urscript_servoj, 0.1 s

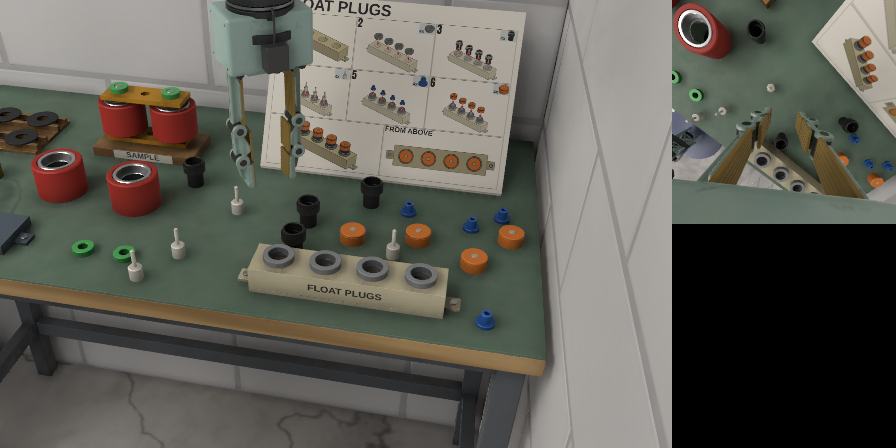R joints 21 46 90 -1 44 -56, 827 -314 108, -1 -1 -100, 57 -82 0, 50. Torso joints 163. Base. Camera -65 -571 661, 80 14 -58, 18 -98 2
servoj([0.3704, 0.7985, 1.5717, -0.0160, 0.7736, -0.9711])
rq_move(183)
set_torso([0.163])
set_base([0.000, 0.000, 0.0000])

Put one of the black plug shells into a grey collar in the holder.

servoj([0.3114, 0.8085, 1.5510, 0.0017, 0.7831, -0.9259])
set_base([0.000, 0.000, -0.0001])
